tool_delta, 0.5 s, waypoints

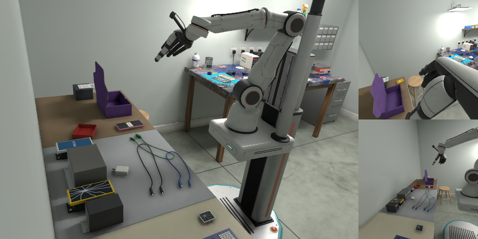R -64 300 1365, -64 74 20, 14 -14 98, 120, tips 21 -15 175, 26 148 177, 5 102 168, -18 116 172, -38 131 153. Base. Camera 727, 4 44 90, 100 -8 0

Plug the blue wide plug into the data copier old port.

R500500500500500500478t500500500i495500499m504459437r503441422l509424438 B500500500
